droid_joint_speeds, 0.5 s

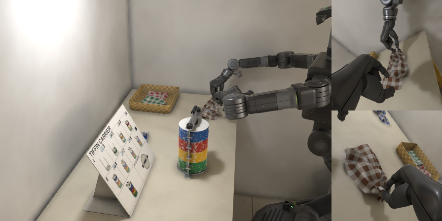R joints 75 36 -83 59 106 -48 -42, 627 -199 61, 3 5 -100, 60 80 6, 0, tips 15 41 123, 16 55 124, 7 45 62, -10 43 56, -22 41 51. L joints 80 34 -99 105 29 -33 59, 510 -17 103, 24 -25 -94, -67 66 -35, 14, tips 15 -26 124, 16 -65 125, 6 -44 74, -10 -40 65, -21 -39 59. Torso joints 300. Base. Camera -135 1673 954, 46 -77 -44, -86 -51 0

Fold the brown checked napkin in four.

[0.00, 0.00, 0.00, 0.00, 0.00, 0.00, 0.00, 1.00, 0.000, 0.000, 0.000, 0.000, 0.000, 0.000, 0.000, 0.000, 0.000, 0.000, 0.000, 0.000, 0.000, 0.000, 0.000, -0.41, -0.19, 0.24, -0.26, -0.55, 0.04, 0.17, 0.85, 0.000, 0.002, 0.001, -0.002, -0.006, 0.002, 0.000, 0.000, 0.000, 0.000, 0.000, 0.000, 0.000, -0.001, 0.002, 0.000, 0.000, 0.000, 0.000]
